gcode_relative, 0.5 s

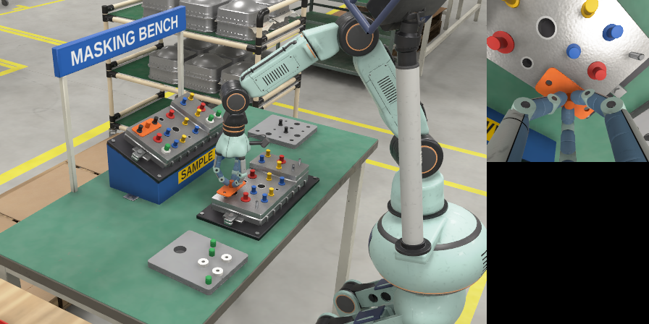R 390 260 90, 0 0 -100, -15 99 0, 8, tips 0 -10 146, 11 7 146, -12 7 146. Base. Camera -379 1573 949, 43 -77 -46, -86 -51 4

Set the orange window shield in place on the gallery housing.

G91 G1 X-0.3 Y-0.9 Z-11.2 A0.0 B0.0 C0.0 S0.0
M100 (middle) 1.0 -0.5 -1.0
